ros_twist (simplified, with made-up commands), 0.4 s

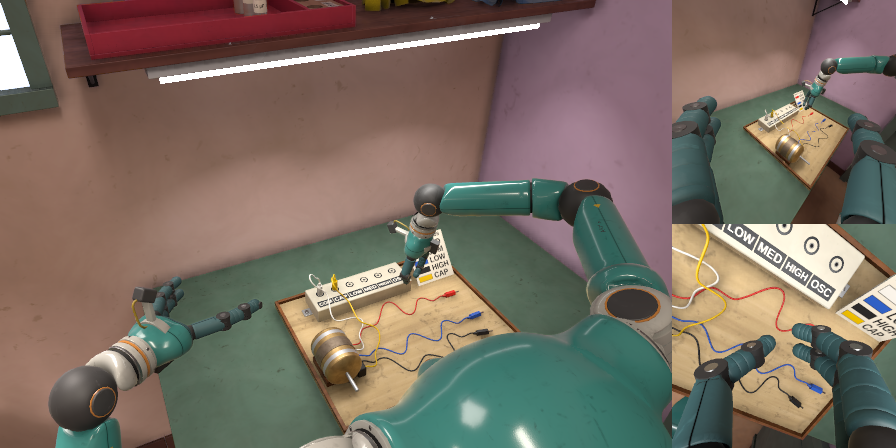R 557 -221 136, 15 4 -99, 55 -84 5, 16, tips 0 -17 145, 12 16 147, -12 16 147. L 377 277 412, 61 -78 -16, -76 -63 14, 126, tips 0 75 145, 12 -74 147, -12 -74 147. Base. Camera -230 357 951, 74 -36 -57, -44 -90 0

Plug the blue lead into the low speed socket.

right_twist: {linear: {x: -0.098, y: -0.139, z: -0.037}, angular: {x: -0.58, y: 0.23, z: 0.31}}
right_gripper: {position: 0.016}
right_thumb: {thumb_x: 0.000, thumb_y: 0.000, thumb_z: 0.000}
right_index: {index_x: 0.000, index_y: 0.000, index_z: 0.000}
right_middle: {middle_x: 0.000, middle_y: 0.000, middle_z: 0.000}
left_twist: {linear: {x: 0.000, y: 0.000, z: 0.000}, angular: {x: 0.00, y: 0.00, z: 0.00}}
left_gripper: {position: 0.126}
left_thumb: {thumb_x: 0.000, thumb_y: 0.000, thumb_z: 0.000}
left_index: {index_x: 0.000, index_y: 0.000, index_z: 0.000}
left_middle: {middle_x: 0.000, middle_y: 0.000, middle_z: 0.000}
cmd_vel: {linear: {x: 0.000, y: 0.000}, angular: {z: 0.000}}
